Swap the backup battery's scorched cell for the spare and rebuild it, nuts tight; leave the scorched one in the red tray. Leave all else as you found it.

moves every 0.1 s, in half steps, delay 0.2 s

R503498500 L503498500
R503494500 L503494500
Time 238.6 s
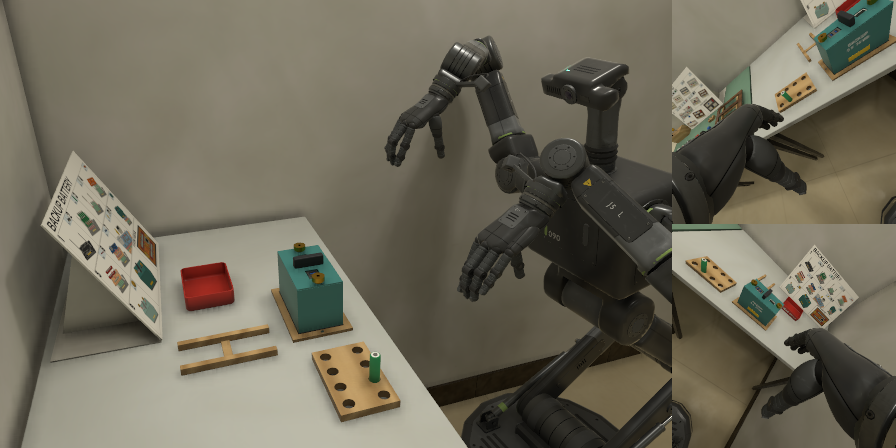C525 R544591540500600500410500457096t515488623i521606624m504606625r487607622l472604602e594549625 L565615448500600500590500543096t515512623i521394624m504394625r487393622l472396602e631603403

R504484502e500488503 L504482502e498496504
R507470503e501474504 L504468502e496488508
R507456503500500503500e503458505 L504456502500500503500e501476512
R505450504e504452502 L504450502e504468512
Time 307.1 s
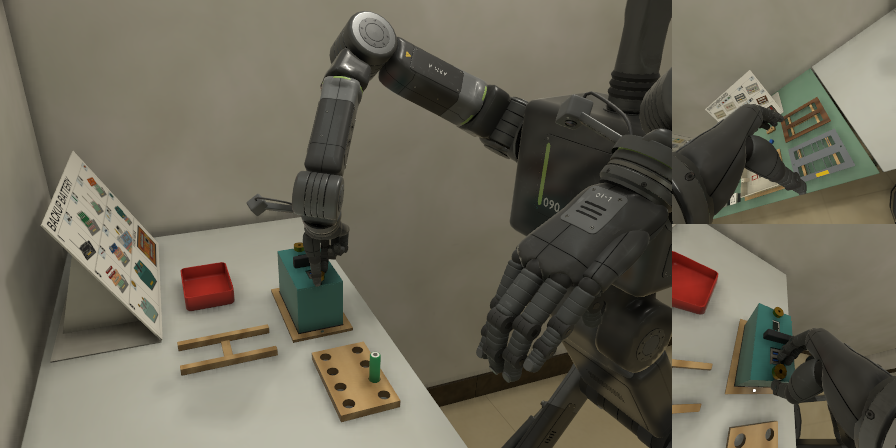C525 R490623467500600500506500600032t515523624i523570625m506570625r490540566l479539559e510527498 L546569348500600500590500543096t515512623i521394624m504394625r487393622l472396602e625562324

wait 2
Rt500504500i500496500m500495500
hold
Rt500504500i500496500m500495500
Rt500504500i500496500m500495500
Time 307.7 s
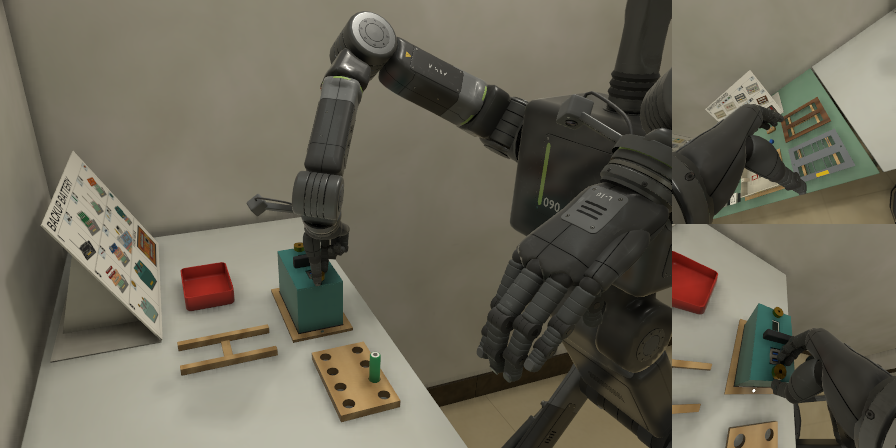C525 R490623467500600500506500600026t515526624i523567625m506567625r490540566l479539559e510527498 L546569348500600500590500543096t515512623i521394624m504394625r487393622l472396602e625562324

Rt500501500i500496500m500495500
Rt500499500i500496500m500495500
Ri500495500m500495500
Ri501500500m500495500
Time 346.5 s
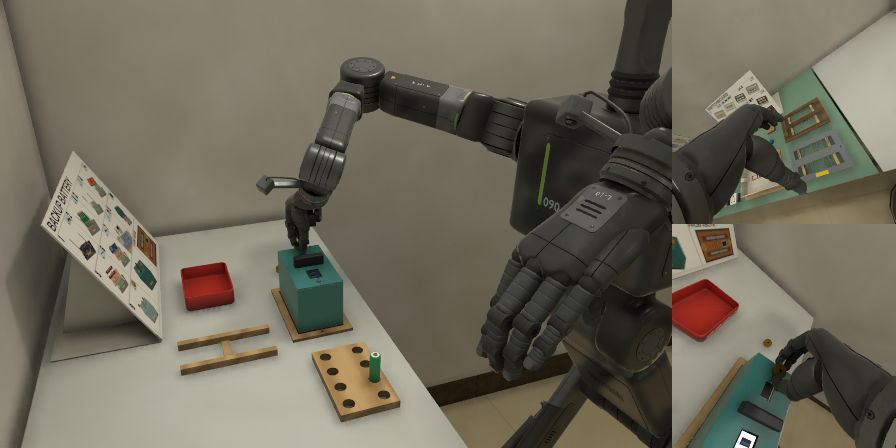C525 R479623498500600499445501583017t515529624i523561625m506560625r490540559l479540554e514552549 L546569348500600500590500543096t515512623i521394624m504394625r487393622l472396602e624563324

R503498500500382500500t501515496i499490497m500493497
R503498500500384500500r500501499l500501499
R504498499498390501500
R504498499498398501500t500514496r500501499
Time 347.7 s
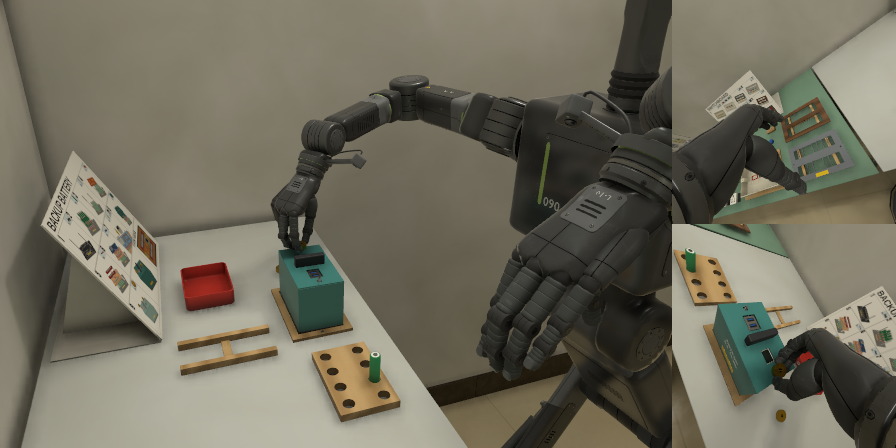C525 R479623498499600501455500411016t515530624i524562626m507560625r490543556l478542551e541565577 L546569348500600500590500543096t515512623i521394624m504394625r487393622l472396602e624563324

R502500503500404497500
R502500503499394496500
R502500503499388496500
R502500503500384497500
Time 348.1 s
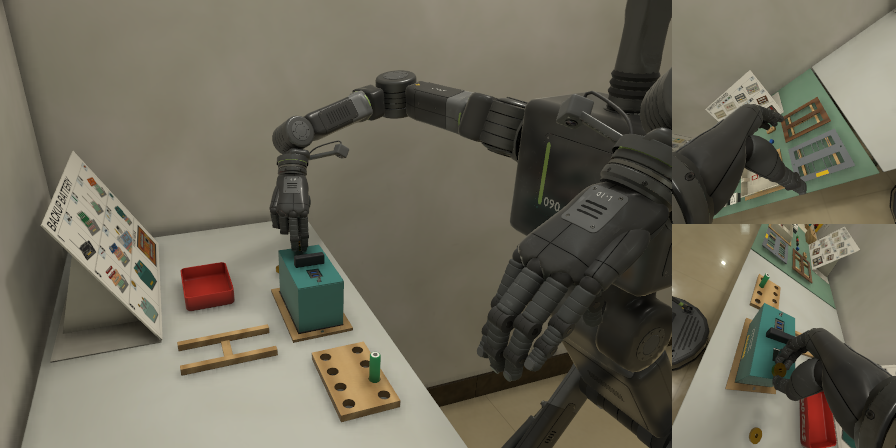C525 R479623498499600500521501402016t515530624i525562626m507561625r490543556l478542551e530561568 L546569348500600500590500543096t515512623i521394624m504394625r487393622l472396602e624563324

R502500503500384497500
R502500503500394497500
R502498503500408497500t503513496i498489496m499491496e452494431
R503498505502430499500
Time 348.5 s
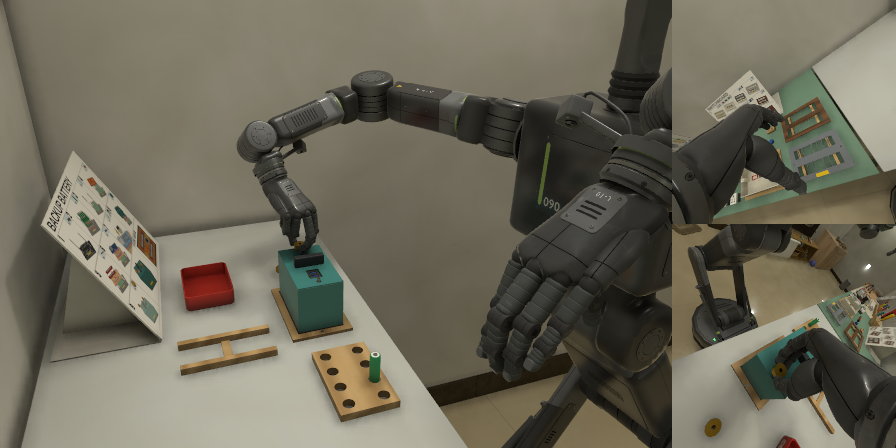C525 R479623498499600499584500446016t514530624i524561626m507561625r490543556l478542551e516560553 L546569348500600500590500543096t515512623i521394624m504394625r487393622l472396602e624563324

R503498505502452499500e479486463
R502498506502476499500
R501498504t503515496m500493498
hold
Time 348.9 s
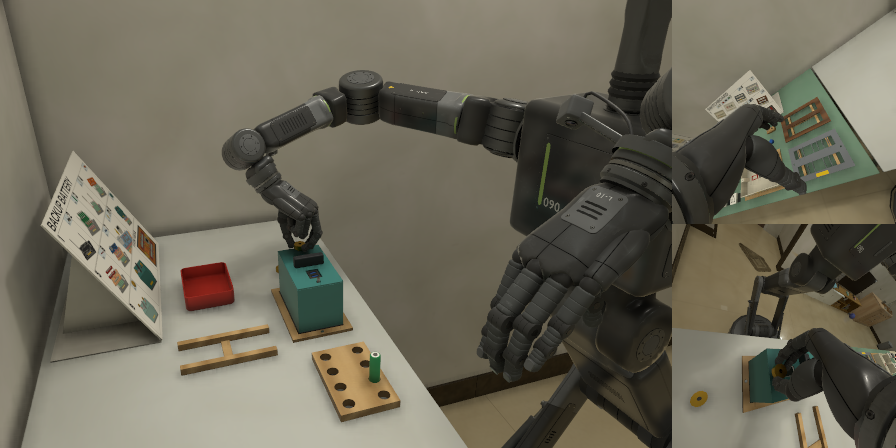C525 R479623498500600499598500481016t514529624i524560625m506559625r490543556l478542551e511558546 L546569348500600500590500543096t515512623i521394624m504394625r487393622l472396602e624564324

hold
hold
R501498502500500500500
hold
hold
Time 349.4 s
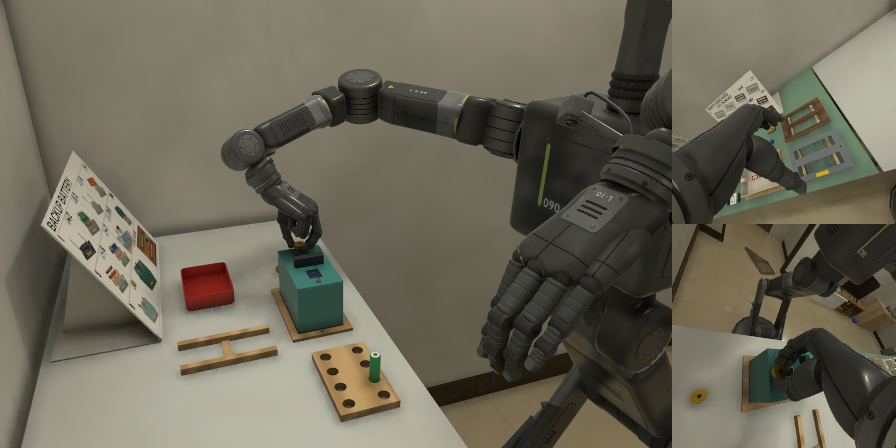C525 R479623497500600499598500482016t514529624i524560625m506559625r490543556l478542551e511558546 L546569348500600500590500543096t515512623i521394624m504394625r487393622l472396602e624563324

hold
R501498504502504499500t502509498i498494498m500496498
R501498504502506499500t500502500i500499500m500499500
R501498504502512499500t500499500i500501500m500501500
R501498504502520499500t500499500i501501500m500501500
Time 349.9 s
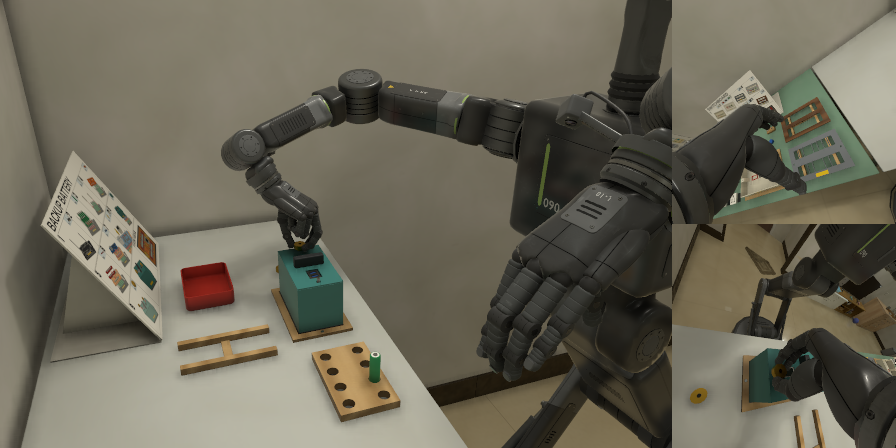C525 R479623498499600499598500481017t514528624i524561625m506560625r490543556l478542551e511558546 L546569348500600500590500543096t515512623i521394624m504394625r487393622l472396602e624563324

R501498504500540497500t501498500i500502500m500502500
R501496504500562497500t501498500i500502500m500502500
R502496503500588500500t501494500i500508500m500509500r500499502l500499502e542502561
R504496502500606500500t500496500i500507500m500509499r500499504
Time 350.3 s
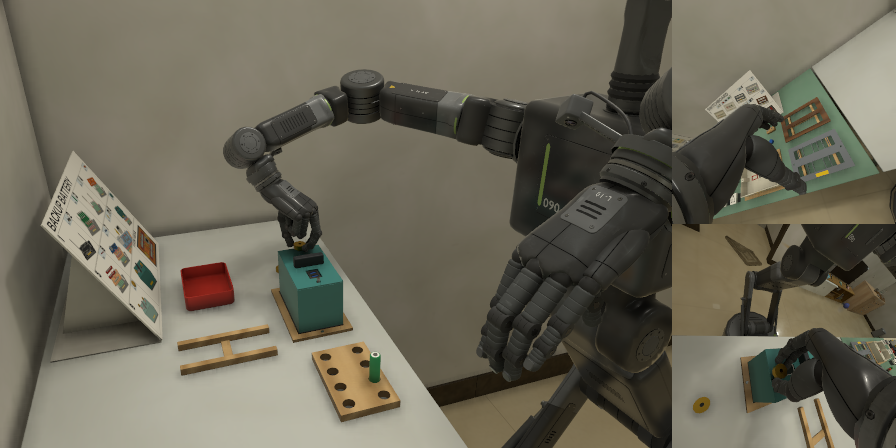C525 R479623498500600500590500457023t515526624i524563626m506564626r490543556l478542551e514559550 L546569348500600500590500543096t515512623i521394624m504394625r487393622l472396602e624563324

R503496500499614498500t500498500i499505500m500508499r501497505l501498505
R503496500499618498500m500502500r500499506l500499504
R503496498499616498500t500501500m500498500l500500503
R503496498497612500500r500501503l500500502
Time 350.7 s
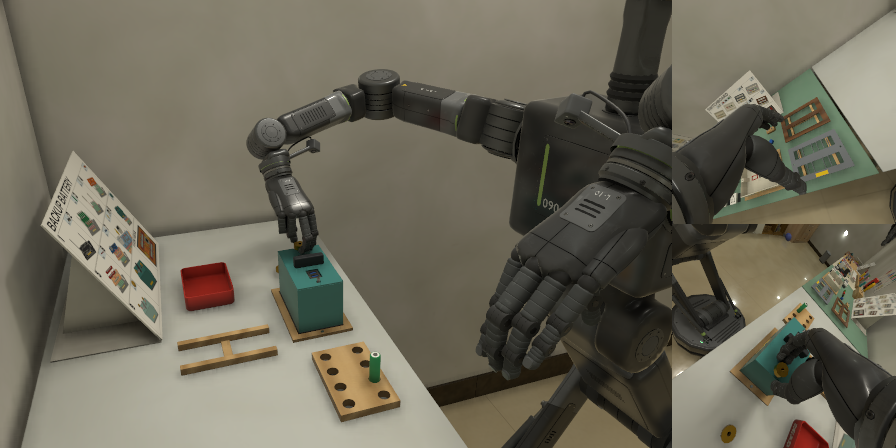C525 R479623499500600501536501407034t515522624i524570626m506573625r490540562l478540556e527561566 L546569348500600500590500543096t515512623i521394624m504394625r487393622l472396602e624564324

R502496496497602500500r500500502
R500496497497592500500r500500502l501500501
R500496497500586500500l501500501
R502498499500582500500r500500501
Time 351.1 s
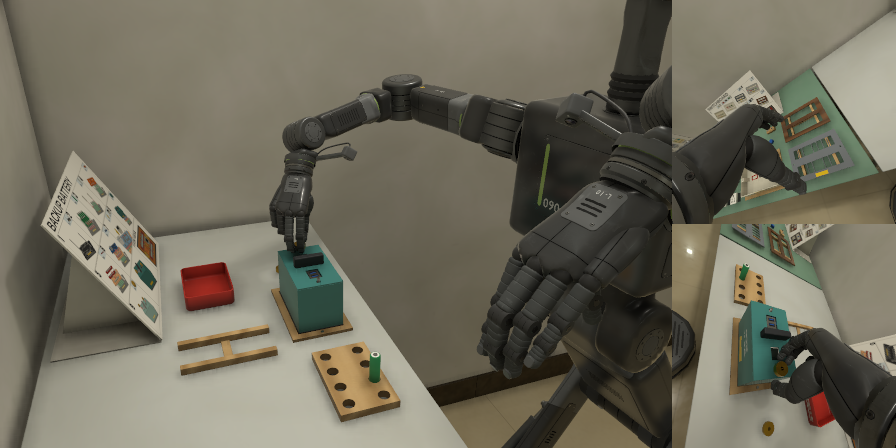C525 R479623498500600500465500406032t515523624i524570626m506570625r490540565l478540558e540565576 L546569348500600500590500543096t515512623i521394624m504394625r487393622l472396602e624564324

R502498499500582500500l500499501
R502498499500584500500
R499498498500586500500
R498498497501588502500e463486479
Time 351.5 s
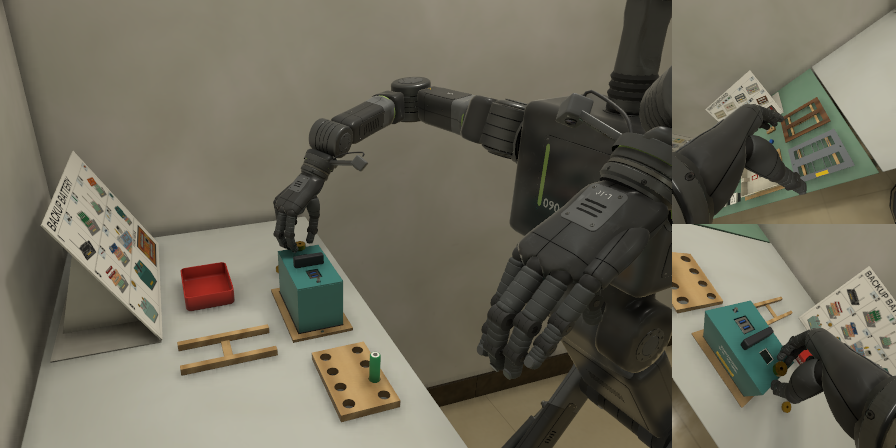C525 R480623499501600500419501441032t515523624i524570626m506570625r490540566l478539559e543566578 L546569348500600500590500543096t515512623i521394624m504394625r487393622l472396602e624564324

R497498500501598502500
R499498498500608500500e425474445
R499500498500616500500
R499498498503618500500e405468410
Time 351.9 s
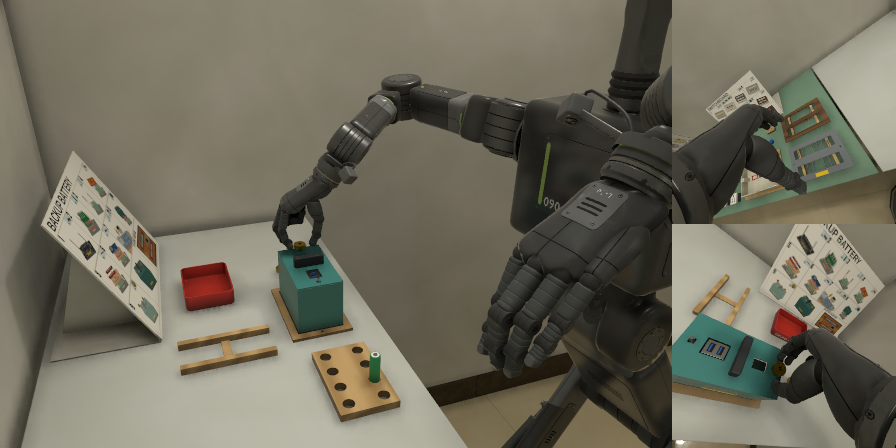C525 R480623498501600499400501505032t515523624i524570626m506570625r490540566l478539559e533563571 L546569348500600500590500543096t515512623i521394624m504394625r487393622l472396602e624563324

R500500500503616498500e414468404
R498498501503616498500
R501498502503616498500e440490415
R503500500502616496500e452488421
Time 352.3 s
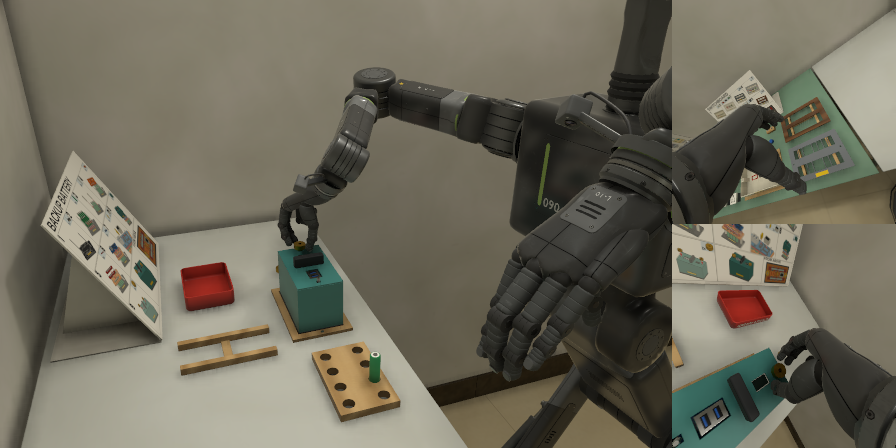C525 R479623498499600499435501576032t515523624i524570626m506570625r490540566l478539559e516558554 L546569348500600500590500543096t515512623i521394624m504394625r487393622l472396602e624563324

R503500500500602497500e467476435
R503500500502584499500e478468447
R503498500502554499500
R503496500502526499500
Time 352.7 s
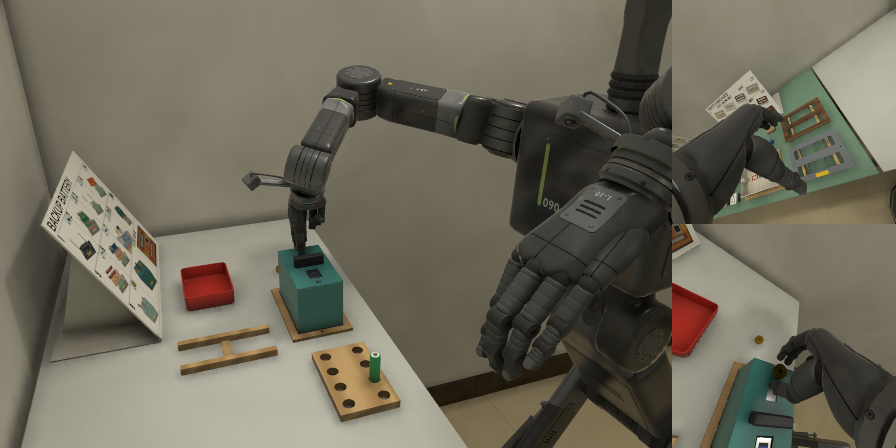C525 R479623498500600500501500600032t515523624i524570626m506570625r490540566l478539559e509554541 L546569348500600500590500543096t515512623i521394624m504394625r487393622l472396602e624563324

hold
R501498502
hold
hold
Rt500501500i500498500m500499500
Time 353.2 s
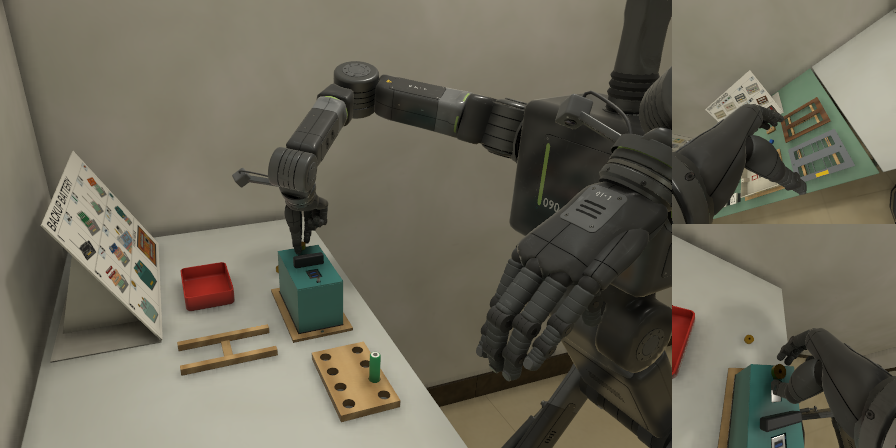C525 R479623498500600500513500599032t515523624i524570626m506570625r490540566l478539559e508553539 L546569348500600500590500543096t515512623i521394624m504394625r487393622l472396602e624563324

Rt500505500i500494500m500495500
Rt500505500
Rt500505500i500494500m500495500
Rt500500499i500494500m500495500
Rt500499500i500494500m500495500
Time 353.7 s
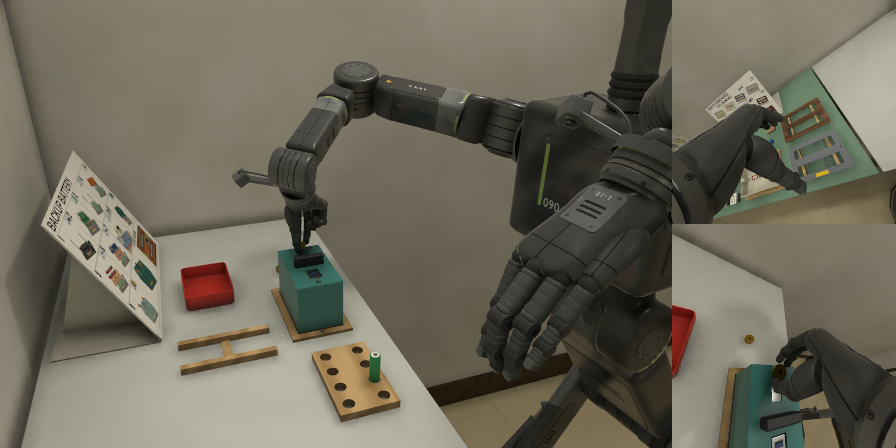C525 R479623498500600500513500599023t515527625i524564626m506565625r490540566l478539559e508553539 L546569348500600500590500543096t515512623i521394624m504394625r487393622l472396602e624563324

Rm500495500
Ri500499499m500495500
Rm500495500
Rt500503499i500497499m500499499
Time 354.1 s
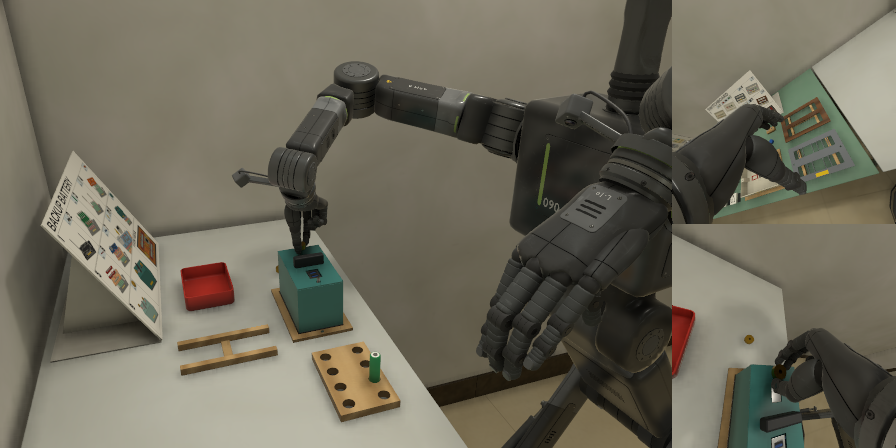C525 R479623498500600500513500599020t515525625i524561626m506560626r490540566l478539559e509553539 L546569348500600500590500543096t515512623i521394624m504394625r487393622l472396602e624563324

Rt501510498i499493499m500497498r500500499l501500499
Rt501513497i499492498m500495497r500500497l501500497
hold
R502498499498488501500i498492497r500500497l501500497
R500498500498472501500r500500497l501501498e506490508
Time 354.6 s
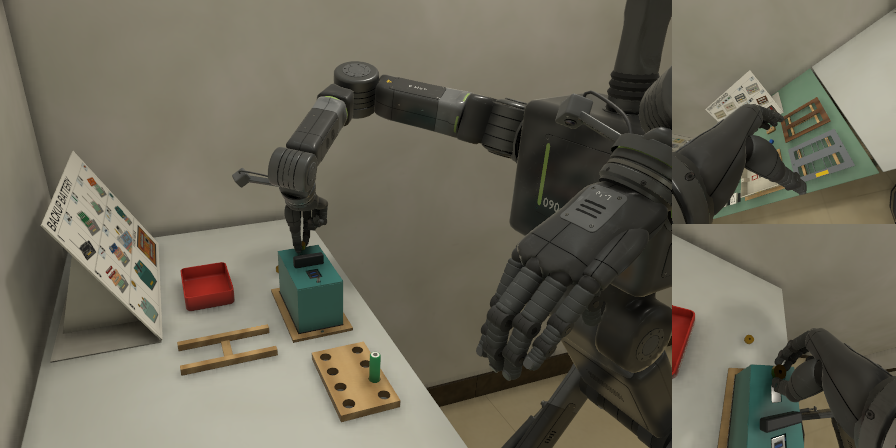C525 R479623498500600500513500599017t515527624i524560626m506559625r490540564l479539557e509553539 L546569348500600500590500543096t515512623i521394624m504394625r487393622l472396602e624563324

R500498500500448500500t501512497m499494497l501501498
R501498502500426500500t501514496i499491497r500500497l500500498
R501498502500406500500l500500498
R501498502500392500500t502516496i498490497m500494498r500501497l500500498e540498567
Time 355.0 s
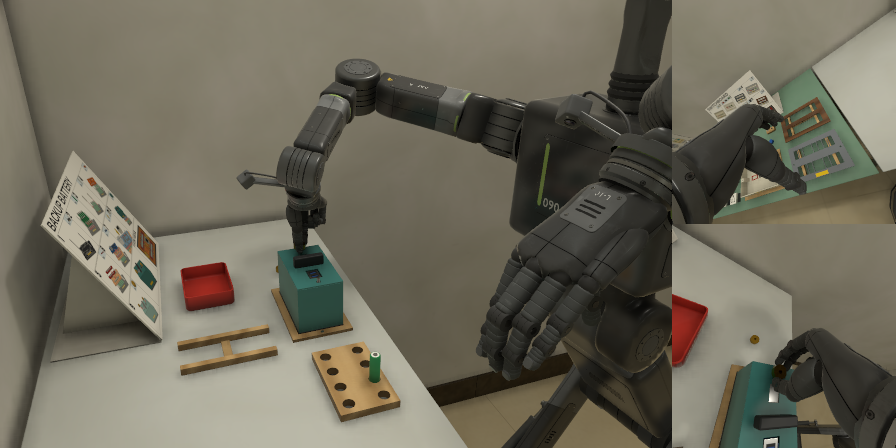C525 R479623498500600500487500599017t515528624i524560626m506558625r490540561l479540554e511552543 L546569348500600500590500543096t515512623i521394624m504394625r487393622l472396602e624563324

R503498500500384500500l500501498
R503498500497384500500r500501498e568534594
R501498502498384501500t501515496i498488496r500501498l500501499
R501498502498384501500
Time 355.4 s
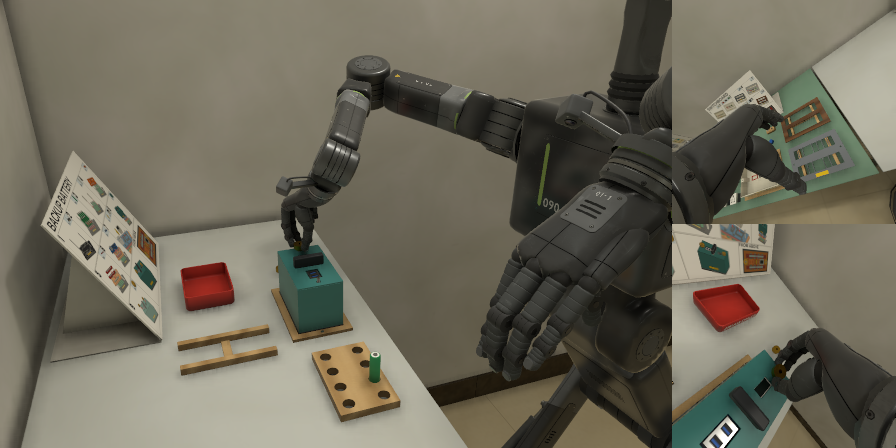C525 R479623498500600500422500562016t515529624i524561626m506559625r490541558l479540552e521554558 L546569348500600500590500543096t515512623i521394624m504394625r487393622l472396602e624564324

R503498500498388501500
R502498499498398501500t500515496r499502499l500501500
R503500500500406500500
R503500500500412500500
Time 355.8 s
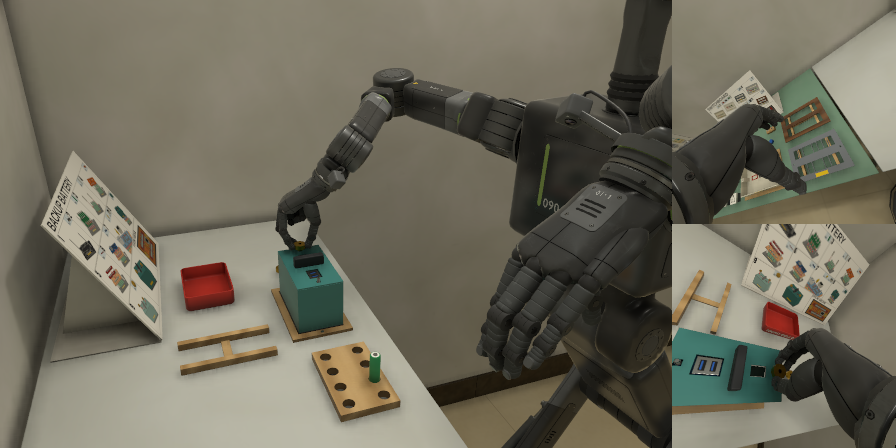C525 R479623498500600500401500487016t516529624i524561626m506558625r490542556l479541551e537563574 L546569348500600500590500543096t515512623i521394624m504394625r487393622l472396602e624564324

R503500500497418500500
R501500502497420500500
R502500503499420498500
R502500503499420498500
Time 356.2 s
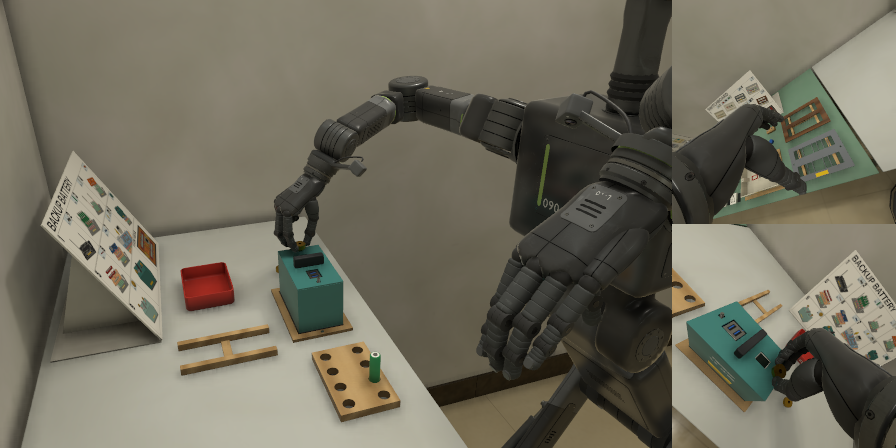C525 R479623498500600500427500432016t515529624i524560626m506559625r490543556l478542551e542566577 L546569348500600500590500543096t515512623i521394624m504394625r487393622l472396602e624564324

R502500503499418498500
R501498502499410498500
R501498502500404497500
R501500502500396497500
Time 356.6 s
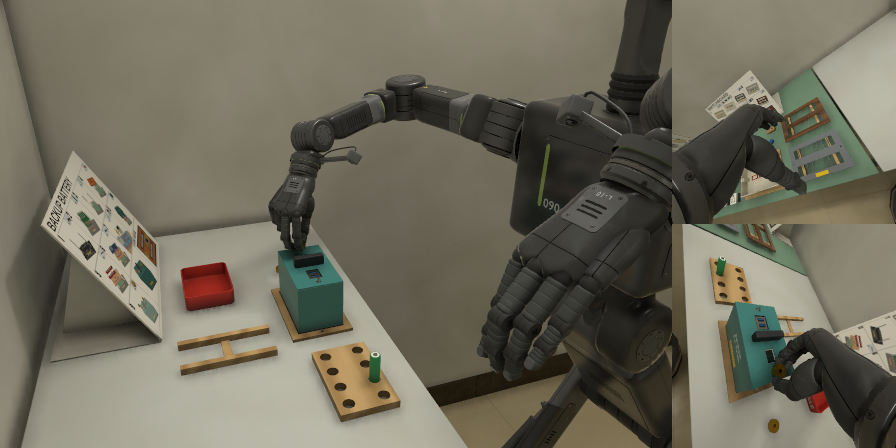C525 R479623497499600500477500403016t515529624i524561626m506559625r490543556l478542551e536563573 L546569348500600500590500543096t515512623i521394624m504394625r487393622l472396602e624564324

R502500503499388498500
R502498503499382498500
R502498503500384497500e426488415
R501498502502396499500
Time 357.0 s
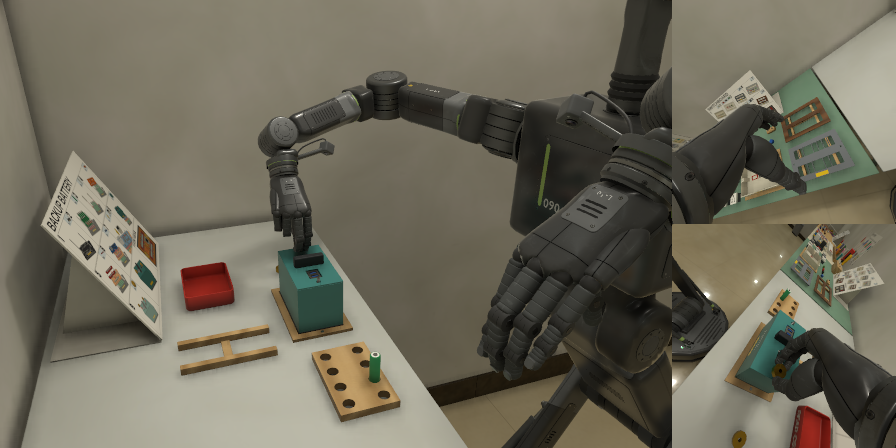C525 R479623497499600499550500413016t515529624i524561626m506559626r490543556l478542551e522561561 L546569348500600500590500543096t515512623i521394624m504394625r487393622l472396602e624564324

R501498502502412499500
R502498503502432499500e470488450
R501498502502450499500
R501498502502474499500
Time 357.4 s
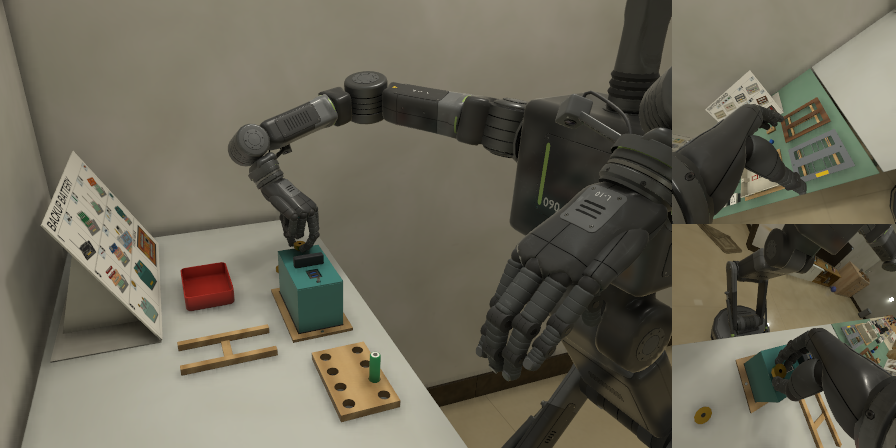C525 R479623497499600499594500466016t514529624i524560626m506559626r490543556l478542551e512559548 L546569348500600500590500543096t515512623i521394624m504394625r487393622l472396602e624563324

hold
hold
R501498502500502500500t501510497i499490497m500495498
R501498502500504500500t500504499i500497499m500498499
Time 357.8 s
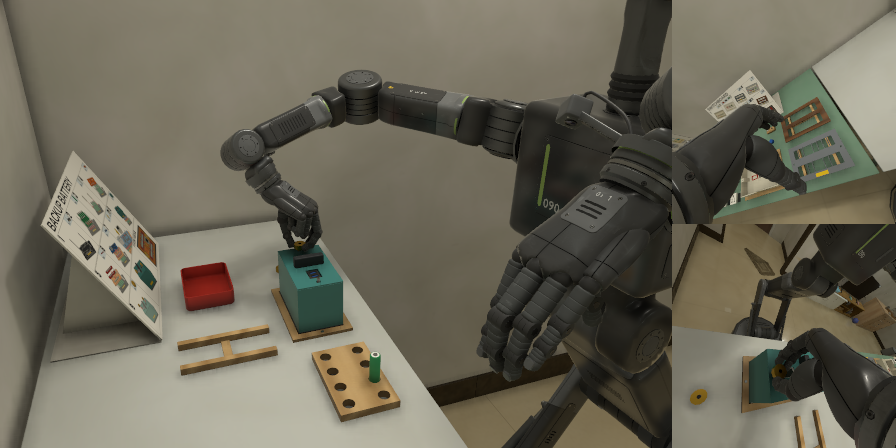C525 R480623497500600499598500482016t514529624i524560626m506559625r490543556l478542551e511558545 L546569348500600500590500543096t515512623i521394624m504394625r487393622l472396602e624564324

R501498502500510500500t500499500i500501500m500501500
R500498503500520500500t500499500i499502500m500501500
R500498503500540500500t500498500i499502500m500502500
R501496502500562500500t500498500i499502500m500502500e525498539
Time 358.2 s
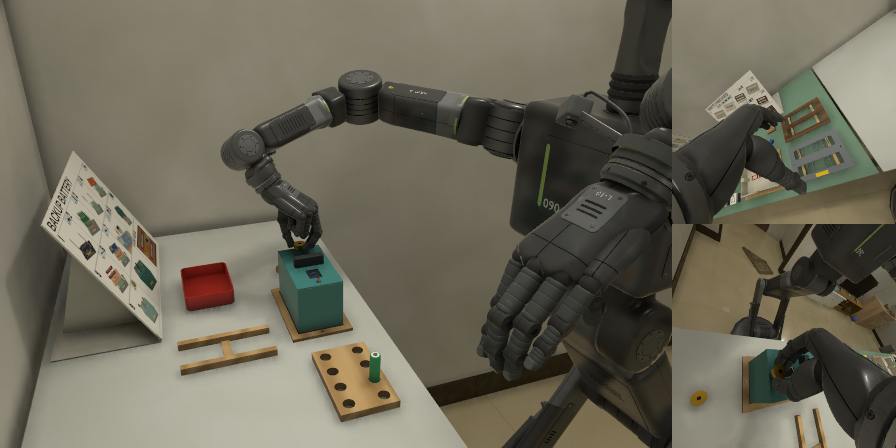C525 R479623498500600500597500477019t514527624i524562626m506560626r490543556l478542551e512559547 L546569348500600500590500543096t515512623i521394624m504394625r487393622l472396602e624564324

R501496502500584500500t501495500i500507499m500506499r500499501l500499501
R501496502500600500500t501495500i500508499m500510499r500499502l500500503
R501498502500612500500t501498500m500508499r500498506l500499504
R501496502498612501500m500503500r500499504l501497504e575510577
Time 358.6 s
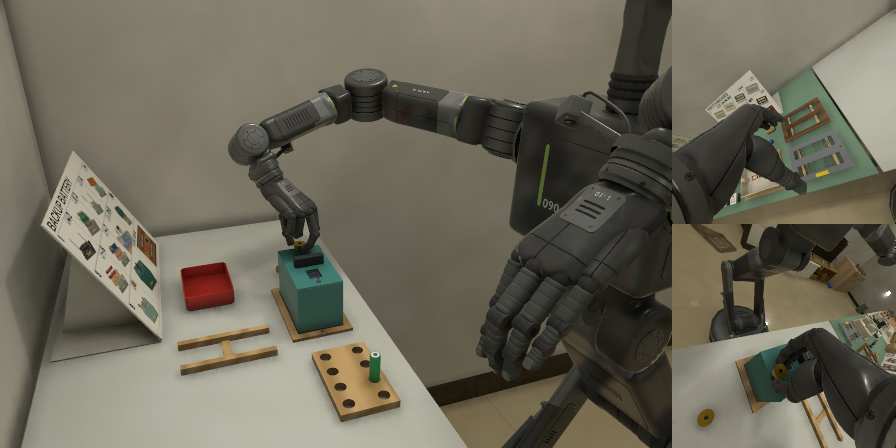C525 R479623498500600500575500434028t514524624i523566626m506566625r490543556l478542552e519559557 L546569348500600500590500543096t515512623i521394624m504394625r487393622l472396602e624564324

R503496500498612501500r501497504l501498505
R504496499498608501500t500501500r500498503l501499503
R503498498500600500500i500499500r500499503
R502496499498590501500l500500502
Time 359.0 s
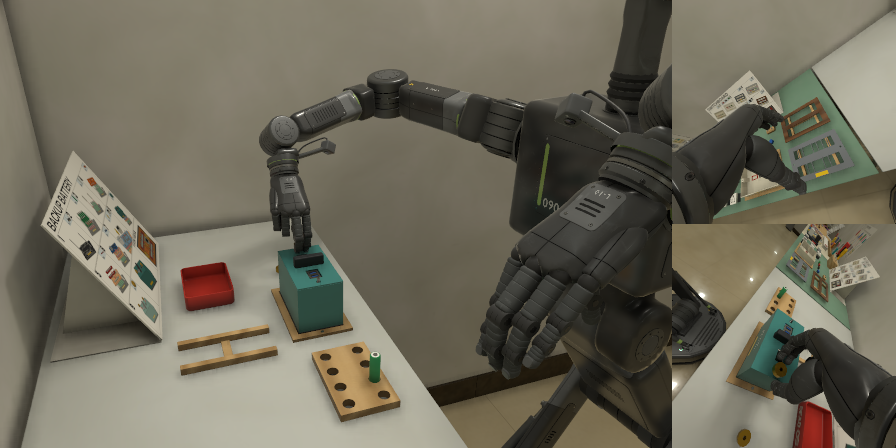C525 R479623498501600500506500400034t515523624i523571625m506571625r490540562l478539557e534562572 L546569348500600500590500543096t515512623i521394624m504394625r487393622l472396602e624564324

R502498499500584500500r500500502
R502498499500582500500r500501501
R500498497500582500500r500501501
R500498497500582500500r500501501
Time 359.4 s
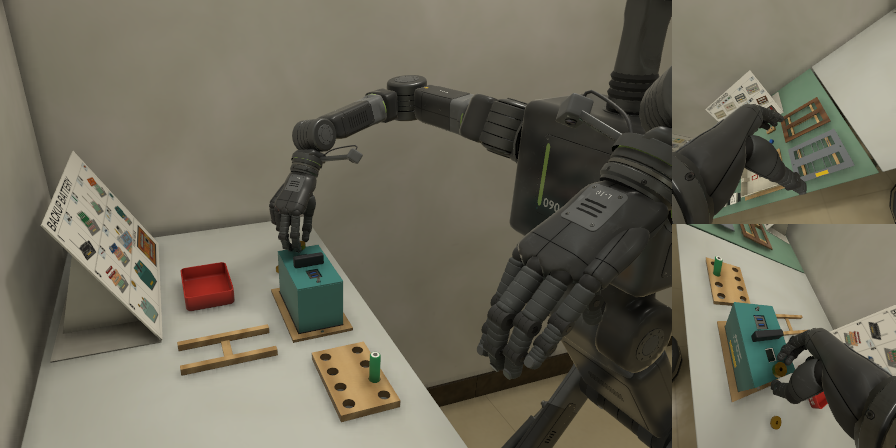C525 R479622498501600500446500416032t515523624i523570625m506571625r490539565l478539560e542566577 L546569348500600500590500543096t515512623i521394624m504394625r487393622l472396602e624564324

R499498498500586500500
R499498498501588502500
R499498498501596502500
R499498498500606500500
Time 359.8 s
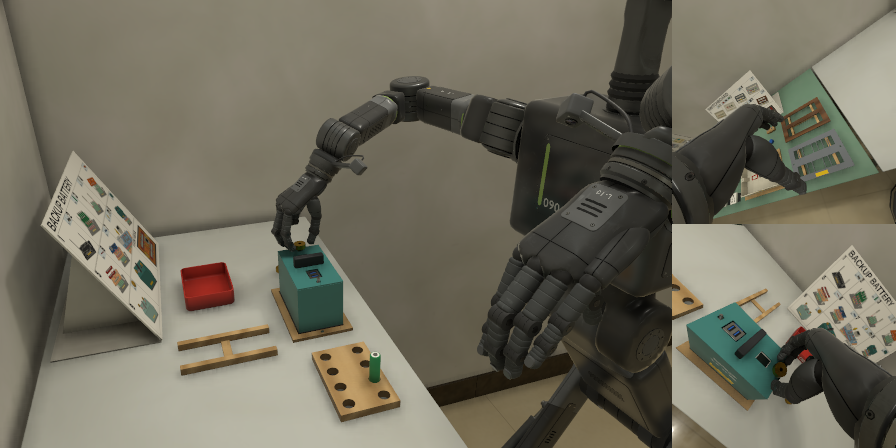C525 R479622498501600499408500460032t515523624i523570625m506571625r490540566l478539560e540565576 L546569348500600500590500543096t515512623i521394624m504394625r487393622l472396602e624564324

R499498498502614499500e412466430
R499500498502614499500
R497498500503614498500e415464406
R500500500503614498500
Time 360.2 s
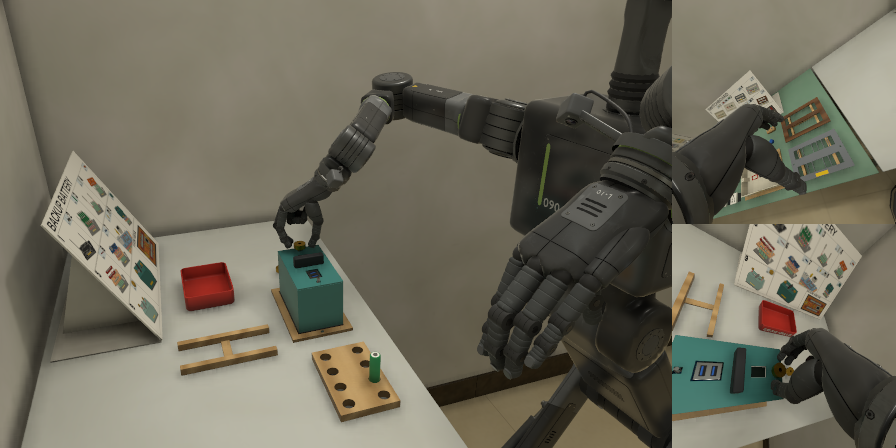C525 R479622498500600499405501533032t515523624i523570625m506571625r490540566l478539560e524560563 L546569348500600500590500543096t515512623i521394624m504394625r487393622l472396602e624563324

R501498502503614498500
R503500500503612498500e453494426
R503500500500602497500e465478432
R503500500502584499500e477474450
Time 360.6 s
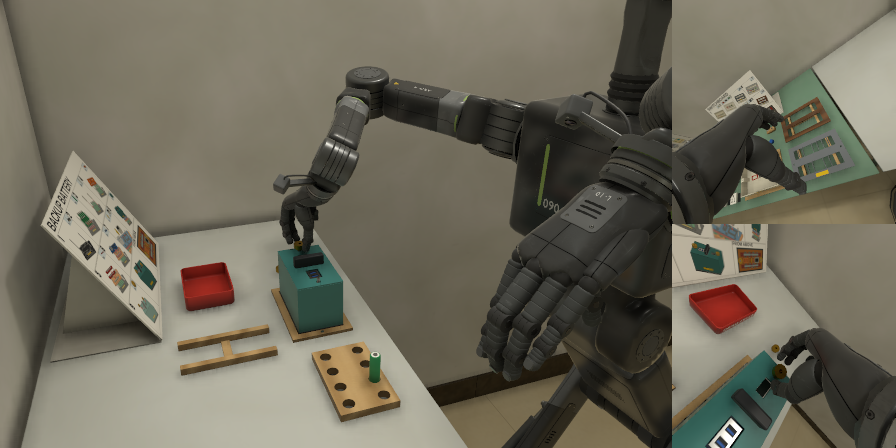C525 R479622498500600499457501590032t515523624i523570625m506571625r490540566l478539560e512557546 L546569348500600500590500543096t515512623i521394624m504394625r487393622l472396602e624564324

R501498502502552499500
Re494492485
R503498500499504498500
hold
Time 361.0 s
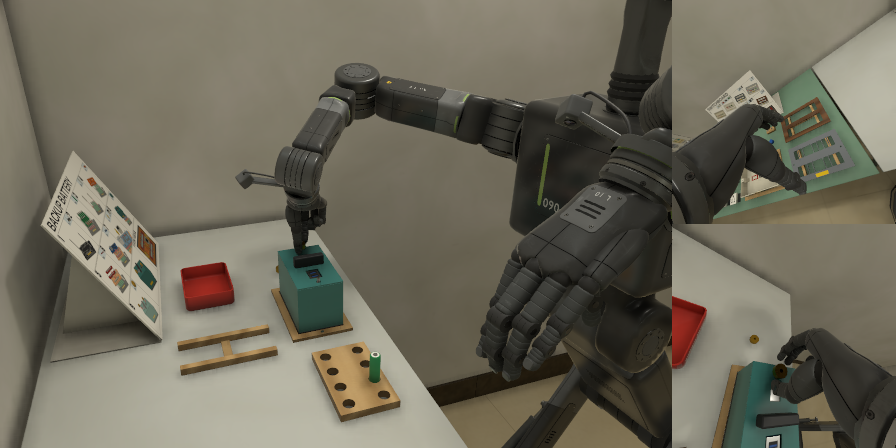C525 R479623498500600500506500600032t515523624i523570625m506571625r490540566l478539560e509554539 L546569348500600500590500543096t515512623i521394624m504394625r487393622l472396602e624563324

hold
R501498502
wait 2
Rt500504500i500496500m500496500
Rt500505500m500495500
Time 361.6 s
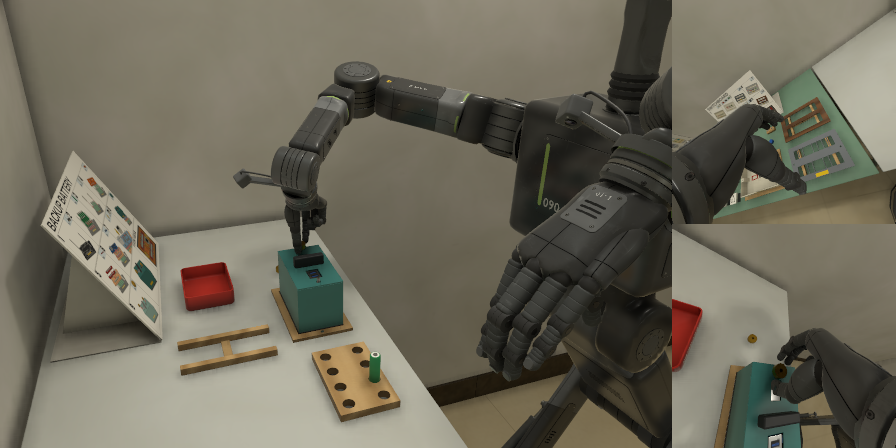C525 R479623498500600500506500600032t515523624i523570625m506571625r490540566l478539560e509553539 L546569348500600500590500543096t515512623i521394624m504394625r487393622l472396602e624563324

Ri500496500m500495500
Rt500504500i500496500m500495500
Rt500504500i500496500m500495500
Rt500502500i500495500m500495500
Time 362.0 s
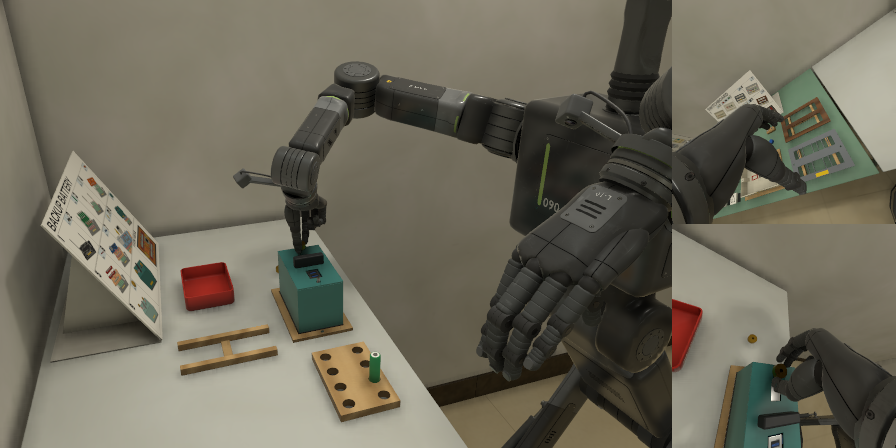C525 R479623498500600500506500600022t515528624i523565625m506565625r490540566l478539560e509553539 L546569348500600500590500543096t515512623i521394624m504394625r487393622l472396602e624563324

Rt500499500i500498500m500499500
Rt500506498i500498499m500498498r500500499l501500499
Rt501513496i499496498m500496497r500500497l501500497
Rt502517495i499494498m500493497
R501498502500494500500r500500497l501500497
